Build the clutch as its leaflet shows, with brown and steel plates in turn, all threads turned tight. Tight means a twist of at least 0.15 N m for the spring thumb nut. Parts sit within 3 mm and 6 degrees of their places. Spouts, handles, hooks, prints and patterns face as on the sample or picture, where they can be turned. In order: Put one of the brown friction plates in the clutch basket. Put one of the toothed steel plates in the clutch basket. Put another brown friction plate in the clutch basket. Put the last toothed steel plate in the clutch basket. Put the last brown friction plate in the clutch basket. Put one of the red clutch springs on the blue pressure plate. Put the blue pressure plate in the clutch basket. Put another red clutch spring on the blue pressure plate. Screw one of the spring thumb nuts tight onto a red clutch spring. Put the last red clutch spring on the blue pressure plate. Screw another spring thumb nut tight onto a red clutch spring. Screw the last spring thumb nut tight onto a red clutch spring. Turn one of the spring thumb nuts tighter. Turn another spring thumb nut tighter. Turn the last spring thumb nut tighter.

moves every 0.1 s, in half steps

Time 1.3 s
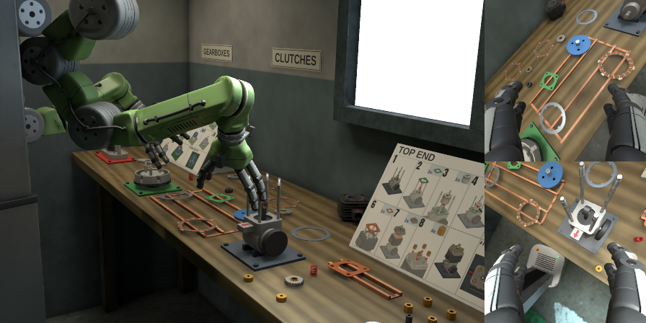C513 R497593555499591542587521456126t518426647i518574647m482574647r482426647e424554542 L449593660567575501468530410126t518574647i518426647m482426647r482574647e356565605

R498500499 L498500499
E510498
E533492
E558486
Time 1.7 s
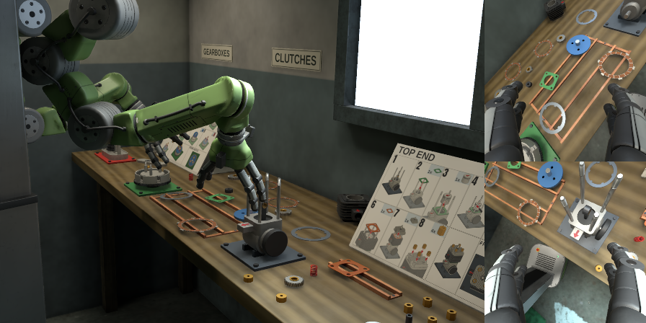C513 R497593555499591542587521456126t518426647i518574647m482574647r482426647e424554542 L449593660566575501468530410126t518574647i518426647m482426647r482574647e356565605

E569483
E558486
hold
hold
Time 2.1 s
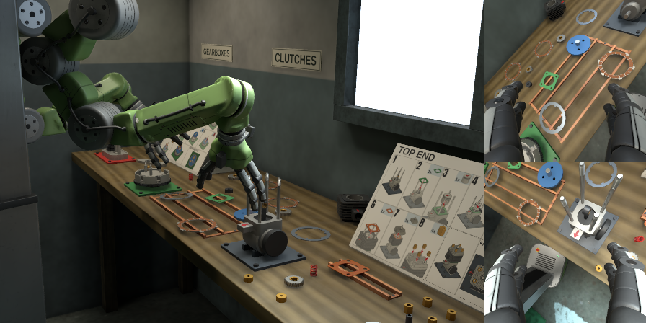C513 R497593555499591542587521456126t518426647i518574647m482574647r482426647e424554542 L449593660566575501468530410126t518574647i518426647m482426647r482574647e356565605

hold
hold
hold
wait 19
R504500499500496497500
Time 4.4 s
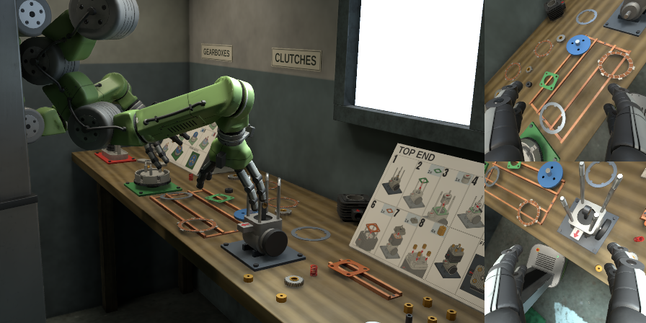C513 R497593555499591542587521456126t518426647i518574647m482574647r482426647e424554542 L449593660566575501468530410126t518574647i518426647m482426647r482574647e356565605

R526506495500482492500t500506500i500494500m500494500r500506500
R554514489500462483500t500512500i500489500m500489500r500511500
R584522483500440472500t500511500i500489500m500489500r500511500
R605526482502426465500t500509499i500490499m500490499r500511499
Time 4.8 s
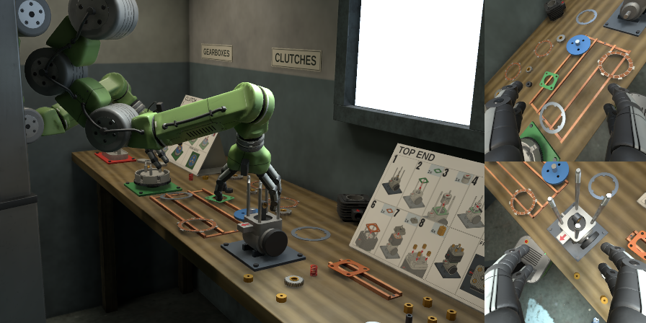C513 R510597553499591542599508487109t518438647i518562647m482562647r482438647e434554541 L449593660567575501468530410126t518574647i518426647m482426647r482574647e356565605

R612526483501420460500t500506500i500489500m500489500r500511500
R608522487498420458500t500505500i500489500m500489500r500511500
R595508497495420455500t500506500i500488500m500488500r500512500
R580494511494422453500t500507500i500489498m500489498r500511498 L497498500
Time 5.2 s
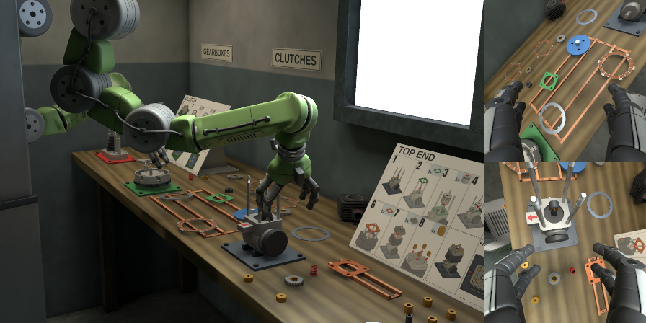C513 R532600552501591541588480543088t518445647i518549647m482549647r482451647e454554537 L449593660566575501468530410126t518574647i518426647m482426647r482574647e356565605

R566480528488424450500t500508500i500489494m500489494r500511494
R553468540484426449500t500508500i500488488m500488488r500512487e518488516
R545458549479426450500t500508498i500487486m500487486r500512486e508484520 Le499498499
R540454553477426450500t500509494i500489490m500489490r500511490
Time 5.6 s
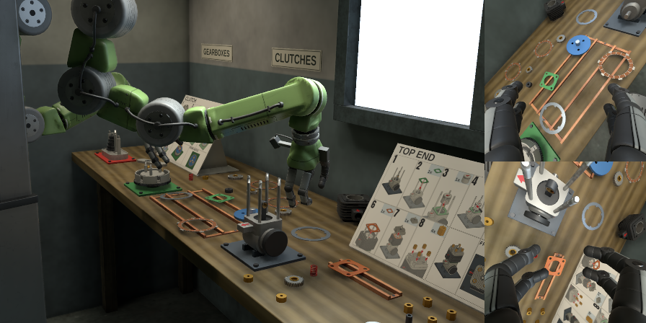C513 R543594560513594533543465583061t518456646i518532634m482532634r482468633e460551540 L449593660566575501468530410126t518574647i518426647m482426647r482574647e356564605

R539456554474428453500t500509491i500490495m500490495r500511496
R540454553472428454500t500510487i500491498m500491498r500509498
R540454553469428457500t500511489i500494499m500494499r500506499
R539456554465428459500t500509493
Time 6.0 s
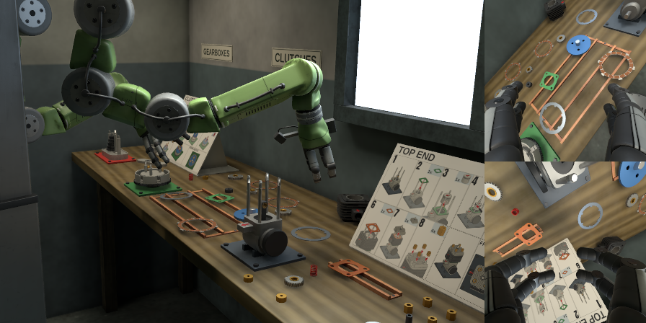C513 R553585571528593523485480597038t518470632i518523631m482523631r482477630e462549545 L449593660566575501468530410126t518574647i518426647m482426647r482574647e356564605

R536460554462428461500t500508497
R532466553461428463500t500507499i500499500m500499500r500501500
R525474551458428466500t500503498i500492497m500492497r500508497
R519482551454430467500t500501500i500499500m500499500r500501500
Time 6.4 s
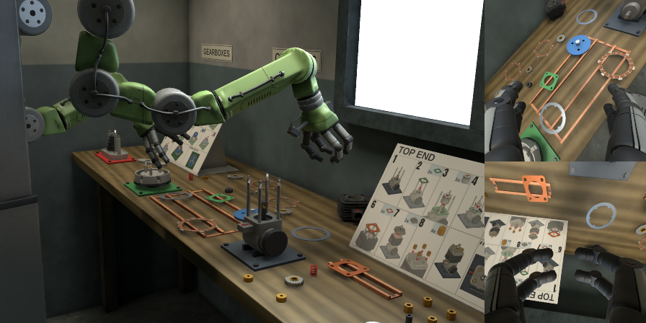C513 R560579582541590514437517576027t518476629i518519629m482519629r482481629e464547550 L449593660566575501468530410126t518574647i518426647m482426647r482574647e356564605

R513490551452432468500t500502500i500497499m500497499r500503499e490494524 Le500502500
R509498550449432471500t500502501i500503501m500503501r500497501
R502508548445434472500r500497501
R498518547444434474500
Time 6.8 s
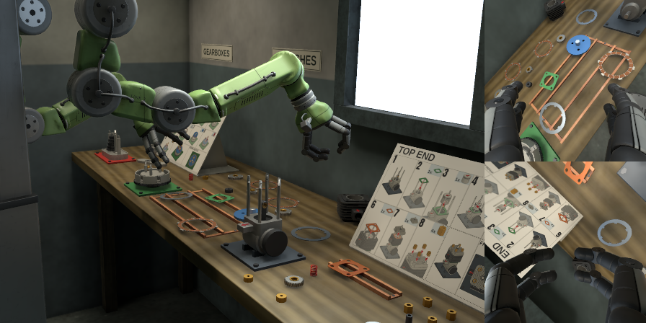C513 R562579592555583504419552526027t518478630i518521630m482521630r482479630e462546555 L449593660566575501468530410126t518574647i518426647m482426647r482574647e356565605

R491528545441436477500
R487534544439438478500i500501501m500501501
R481540544438440479500
R475548544435442482500
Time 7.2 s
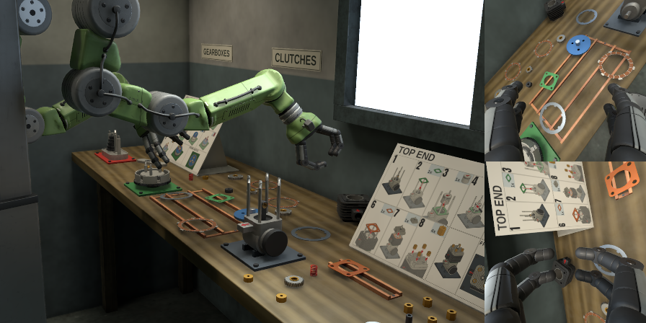C513 R560587601566575496429561465028t518478630i518522631m482522631r482478630e457549558 L449593660566575501468530410126t518574647i518426647m482426647r482574647e356565605

R474552545431444484500
R475552544429446485500
R475552544431450486500
R474550539431454489500
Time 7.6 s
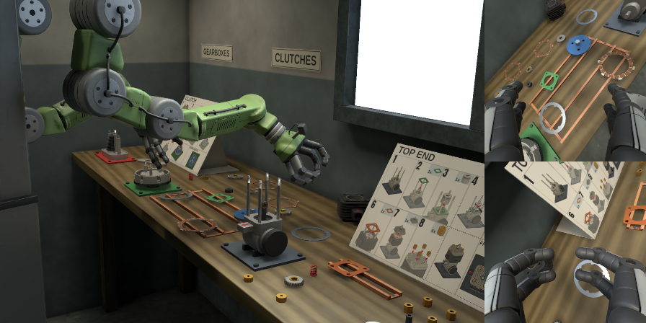C513 R556596609575565489454540421028t518478630i518522631m482522631r482478630e453552562 L449593660566575501468530410126t518574647i518426647m482426647r482574647e356565605

R477544536438460491500
R481538529446468494500
R486528522459476495500
R489518514472484497500
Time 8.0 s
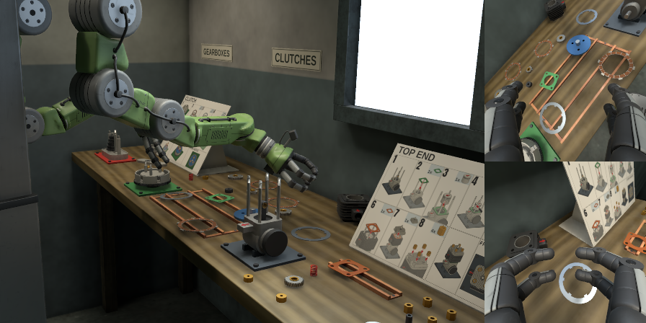C513 R552605616582554483478504403028t518478630i518522631m482522631r482478630e453554567 L449593660566575501468530410126t518574647i518426647m482426647r482574647e356565605

R493508507484492498500
hold
hold
hold
hold
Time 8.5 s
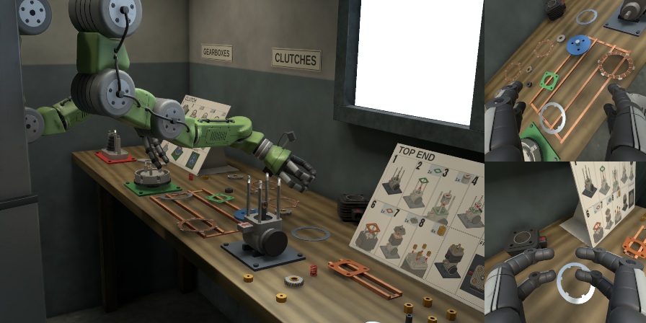C513 R552605617583553483480500402028t518478630i518522631m482522631r482478630e453554569 L449593660566575501468530410126t518574647i518426647m482426647r482574647e356565605

hold
R499498496
hold
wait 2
R499502499e500500500 L499504499e501506501
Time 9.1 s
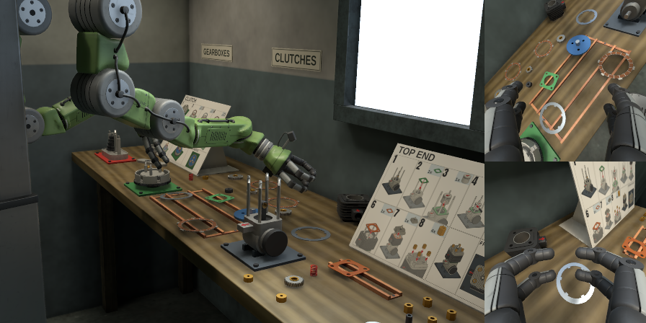C513 R552605616583553483480500402028t518478630i518522631m482522631r482478630e453554568 L449593660566575501468530410126t518574647i518426647m482426647r482574647e356565605

R499516499e500510503 L499516499e501516501
R499534499e500524503 L499532499e500526500
R499538499e500532503 L499538499e500530500
R500530500e500530500 L499532499e500530500
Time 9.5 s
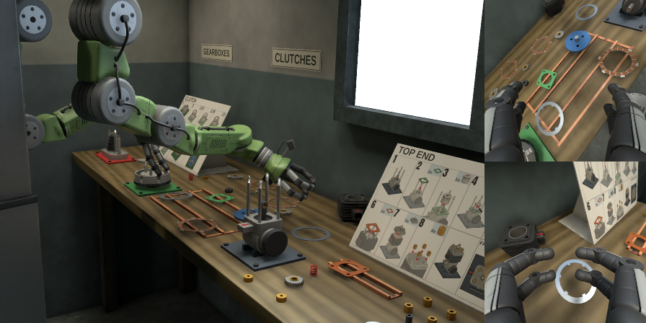C513 R552612616583553483480500402028t518478630i518522631m482522631r482478630e453558569 L449599660566575501468530410126t518574647i518426647m482426647r482574647e356569605

R500524500e500526500 L499526499e501530501
R499526499e500528500 L499526499e501530501
R497528497e501530499 L499528499e501530501
R499526499e500530500 L499528499e501528501
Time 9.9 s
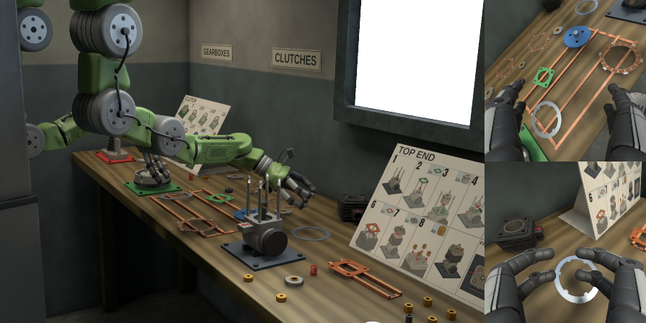C513 R552618616583553483480500402028t518478630i518522631m482522631r482478630e453564569 L449605660566575501468530410126t518574647i518426647m482426647r482574647e356575605

R499526499e500528500 L499526499e501528501
R499520499e501526499 L499520499e501526501
R499510499e499520499 L499510499e501522504
Re500510500 Le501512504
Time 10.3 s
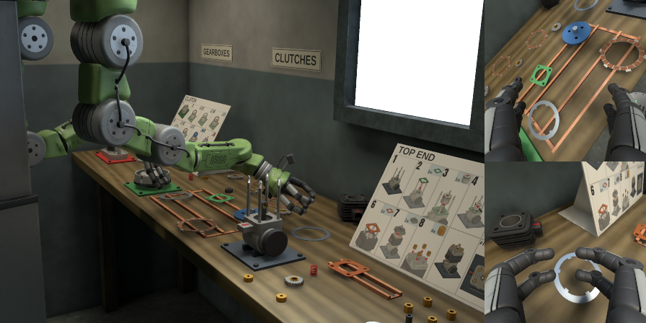C513 R552621616583553483480500402028t518478630i518522631m482522631r482478630e453569568 L449609660566575501468530410126t518574647i518426647m482426647r482574647e356581605

hold
hold
hold
R507478482501498501500 L518512519494494500500t500496500i500504500m500504500r500496500
R519452459 L539526540489486500500t500490500i500510500m500510500r500490500
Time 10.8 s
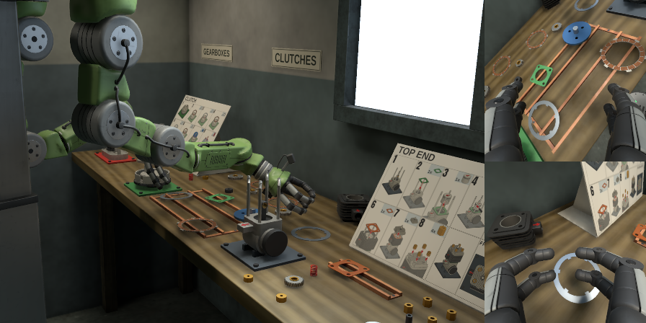C513 R552620615583554483480500402028t518478630i518522631m482522631r482478630e453569567 L450609661566575501469529409126t518573647i518427647m482427647r482573647e357581606

R529428435503496503500 L557536559484482501500t500488500i500512500m500512500r500488500
R535416418501494504500 L564538560486482505500t500490500i500511500m500511500r500489500
R537414409501494504500 L557528539497494514500t500493500i500511500m500511500r500489500
R535418407501492504500 L542516506510510524500t500495500i500511500m500511500r500489500
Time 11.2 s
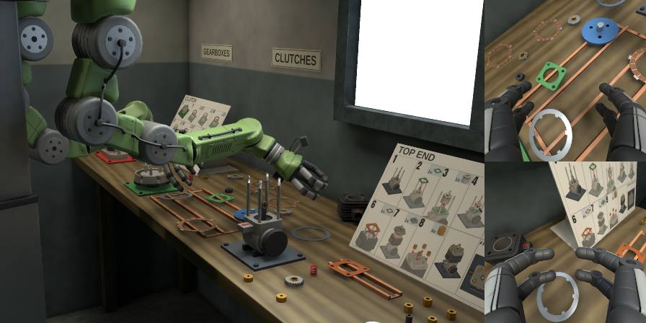C513 R559604600582556487484501401028t518478630i518522631m482522631r482478630e450566557 L462617672563578501477520405102t518559647i518441647m482441647r482559647e369581618

R528430411501492504500 L523506469519528534500t500495500i500511500m500511500r500489500
R524444421500494503500e493494473 L509500438524540538500t500494500i500511500m500511500r500489500
R518460438499496501500e499506484 L500504408524546538500t500493500i500511495m500511495r500489495
R512472458499498501500e503510492 L496512390521548536500t500492500i500511491m500511491r500489491
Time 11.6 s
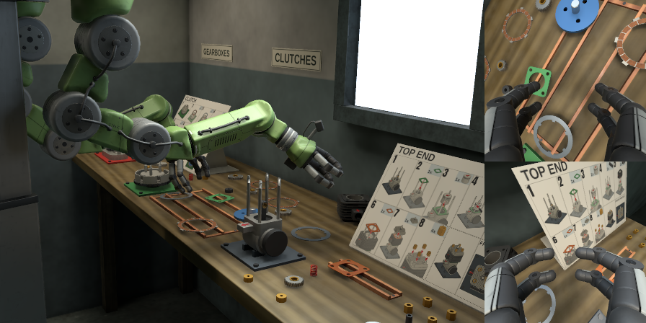C513 R565592584581558492489501401028t518478630i518522631m482522631r482478630e448564551 L465619661541591501449524418081t518552647i518455646m482455646r482545646e376579620

R506486477 L493520378517548534500t500491499i500512485m500512485r500488485
L490522373512548533500t500491496i500511488m500511488r500489488
L489524371510548530500t500491492i500511493m500511493r500489493
L489524374507546530500t500491488i500511497m500511497r500489497
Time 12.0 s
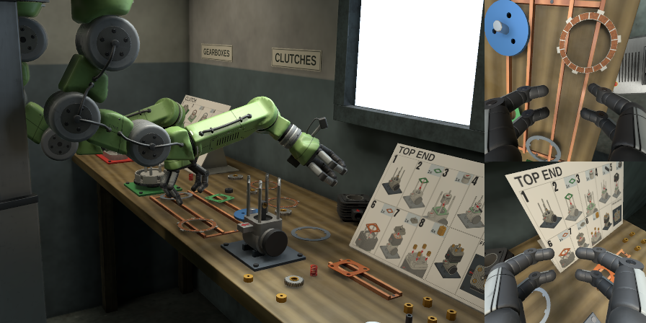C513 R566591581580559492490500401028t518478630i518522631m482522631r482478630e448565550 L463623635520598501420517443054t518541643i518470631m482470631r482530631e378577615

L492520388504542527500t500488487i500506499m500506499r500494499
L494516405501536524500t500490491i500505499m500505499r500495499
L494512428498528518500t500492496i500502500m500502500r500498500
L495508449497518511500t500494499
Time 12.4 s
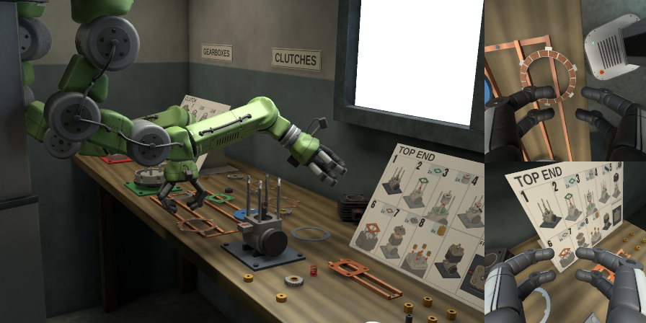C513 R566591581580559492489500401028t518478630i518522631m482522631r482478630e448565550 L461627615503600501406503466034t518528630i518477630m482477630r482523630e383575611

L498504475497510506500t500495500
Lt500496500
L496500499
hold
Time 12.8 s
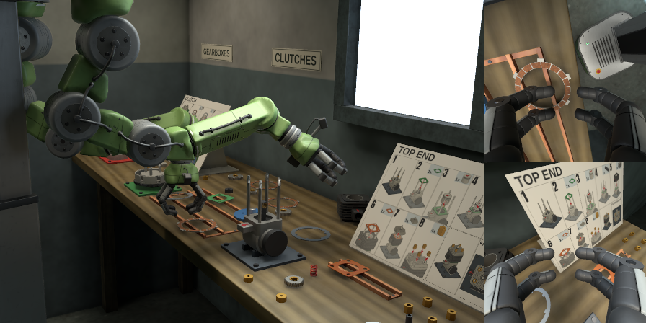C513 R566591581580559492489500401028t518478630i518522631m482522631r482478630e448565550 L461628612500600500405500470029t518523630i518478631m482478631r482522631e385575610

hold
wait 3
R496498501 L496498501
hold
hold
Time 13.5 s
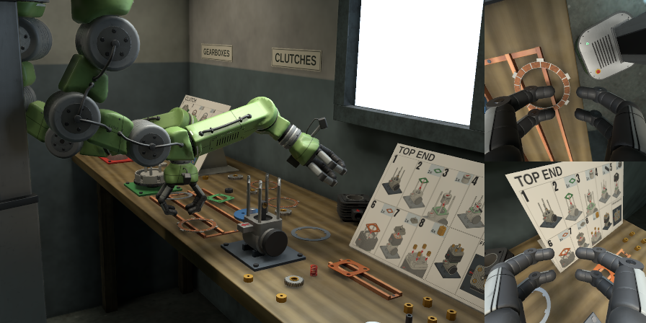C513 R566591581580559492489500401028t518478630i518522631m482522631r482478630e448565550 L461628612500600500405500470028t518522630i518478631m482478631r482522631e384575610

hold
L497526503
L497552506501500499500
L497558506
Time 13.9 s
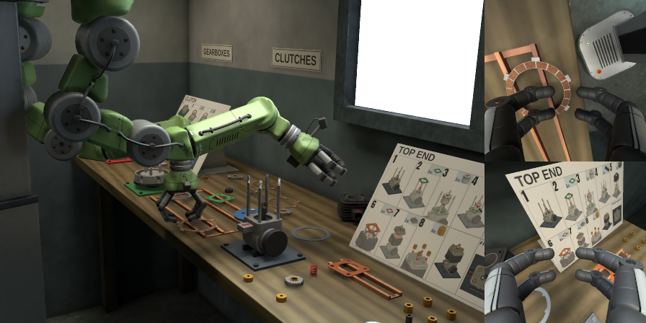C513 R566591581580559492489500401028t518478630i518522631m482522631r482478630e448565550 L461634613500600500405500470028t518522630i518478631m482478631r482522631e384576611

L499542504
L497522500
L497508500
hold
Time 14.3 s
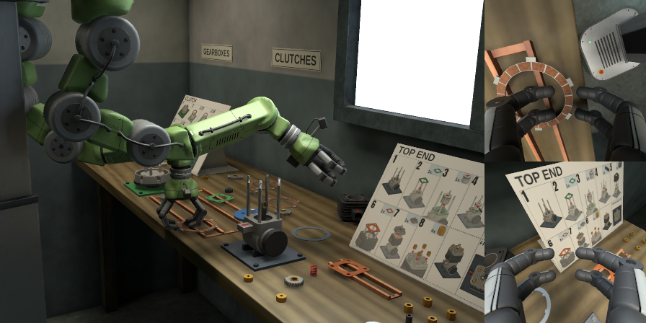C513 R566591581580559492489500401028t518478630i518522631m482522631r482478630e448565550 L461639613501600500405501470028t518522630i518478631m482478630r482522631e383578611

hold
Lt500498500i500503500m500502501r500497500
Lt500496500i500505500m500504501r500495500
Lt500496500i500505500r500495500
Lt500496500i500505500m500504501r500495500
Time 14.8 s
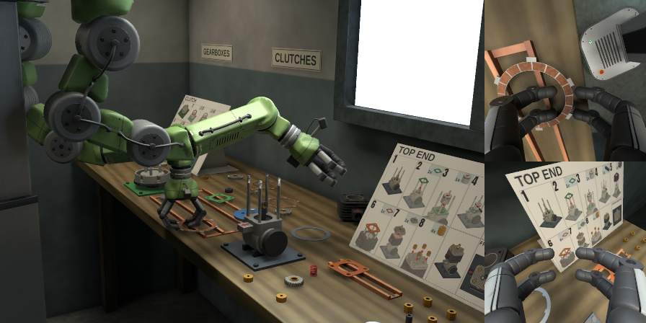C513 R566591581580559492489500401028t518478630i518522631m482522631r482478630e448565550 L461638613501600501405501470021t518519631i518482631m482481630r482518631e383578611

Lt500497500i500505500m500504501r500495500
Lt500497500i500505500m500504501r500495500
Lt500497500i500505500m500504501r500495500
Lt500496500i500505500m500504501r500495500
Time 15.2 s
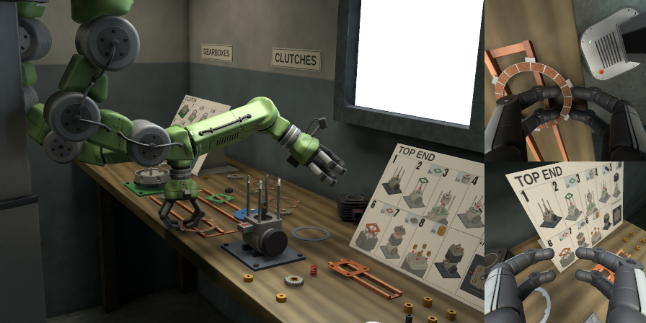C513 R566591581580559492489500401028t518478630i518522631m482522631r482478630e448565550 L461639613501600501405501470012t518515631i518487631m482486630r482513631e383578611

Lt500496500i500505500m500505500r500495500
Lt500496500i500505500m500499500r500500499
Lt500500499i500501499m500501500r500498499
Lt500498497i500505496m500505497r500494496
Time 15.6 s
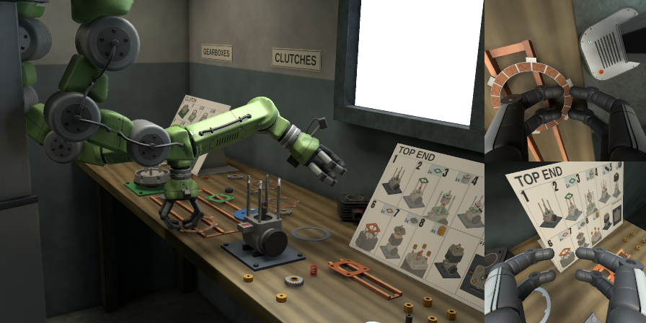C513 R566591581580559492489500401028t518478630i518522631m482522631r482478630e448565550 L461639613501600500405501470007t518513632i518490632m482488630r482512632e383578611

Lt500497497r500493496
Lt500497498m500505498
hold
hold
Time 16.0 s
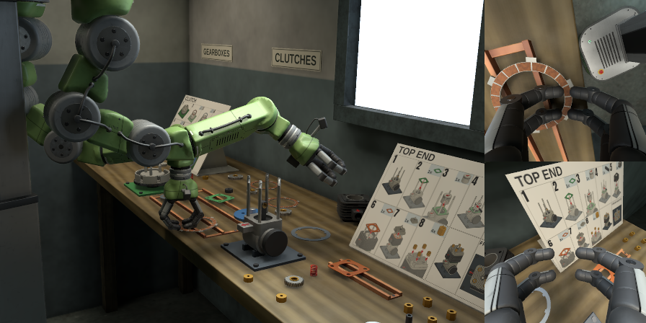C513 R566591581580559492489500401028t518478630i518522631m482522631r482478630e448565550 L461639613500600500405501470007t518513630i518490630m482488630r482511631e383578611

L497488500
L497474500500498500500
L497452503
L493436510500496500500
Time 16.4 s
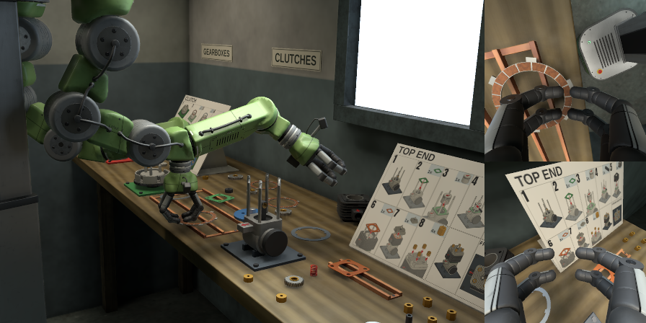C513 R566591582580559492489500401028t518478630i518522631m482522631r482478630e448565550 L460632614501600500405501469007t518513630i518490630m482488630r482511631e383577611

L478436541500484500500
L462450576500468500500
L449464603500458500500
L445472615500454500500e474496519
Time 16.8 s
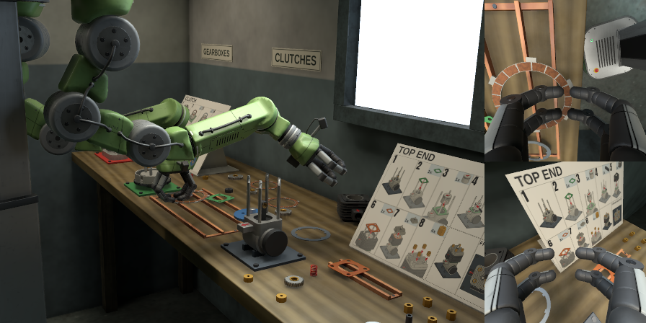C513 R566591581580559492490500401028t518478630i518522631m482522631r482478630e448565550 L453622630501600500414501448007t518513630i518490630m482488630r482511631e379573613

L443474619501452501500
R497498500 L443474619501452501500
L442472618501452501500
L443474617501452501500
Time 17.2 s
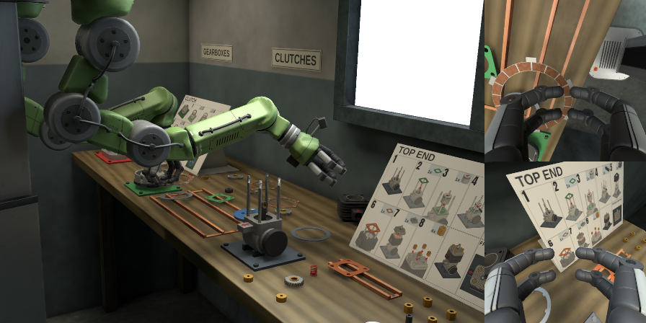C513 R566591582580559492490500401028t518478630i518522631m482522631r482478630e448565550 L441617654501600500437500423007t518513630i518490630m482488630r482511631e375571617

L442474618501452501500
L443474619501452501500e508486537
L443472619503452500500e512488544
L443474619503452500500e513486551
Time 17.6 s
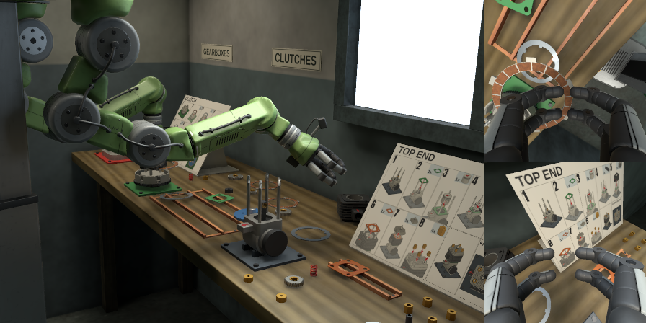C513 R565591582580559492490500401028t518478630i518522631m482522631r482478630e448565550 L430612679501600500466500406007t518513630i518490630m482488630r482511631e376568625

L445474618501452501500e515482558
L448476612501454501500
L463490594503462500500
L482508573503472500500
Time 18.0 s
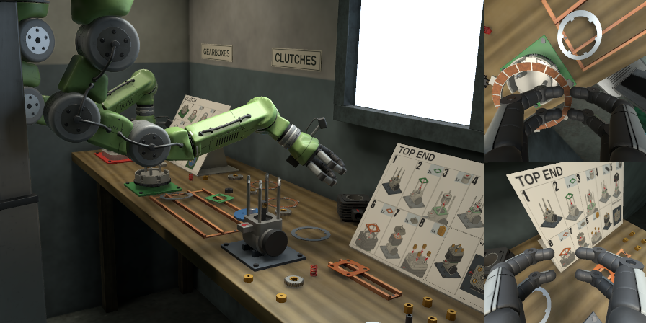C513 R565591582580559492490500401028t518478630i518522631m482522631r482478630e448565550 L421609700500600500496500400007t518513630i518490630m482488630r482511631e379564637

L499520551503484500500
L509522533503492500500
L508516514
hold
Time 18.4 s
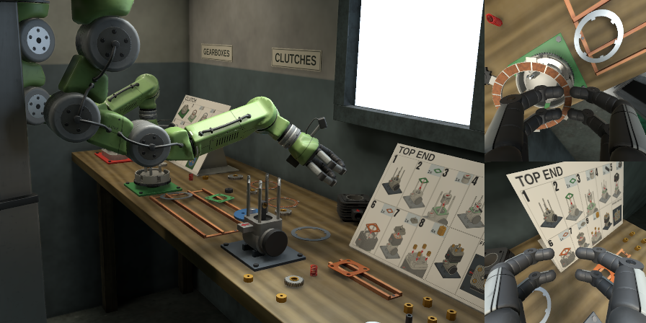C513 R565591582580559492489500401028t518478630i518522631m482522631r482478630e448565550 L422613706500600500501500400007t518513630i518490630m482488630r482511631e381564642

hold
hold
hold
L500498500
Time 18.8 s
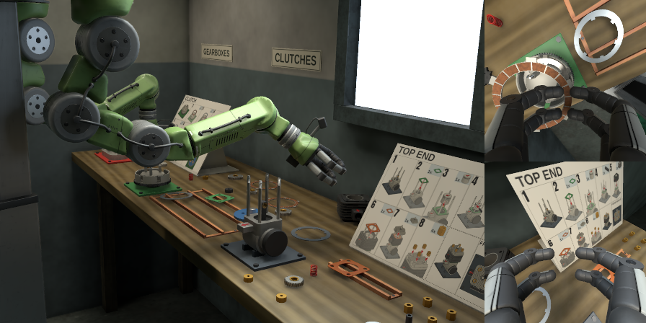C513 R565591582580559492489500401028t518478630i518522631m482522631r482478630e448565550 L422613706500600501501501400007t518513630i518490630m482488630r482511631e381565642

hold
hold
hold
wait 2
L499498496
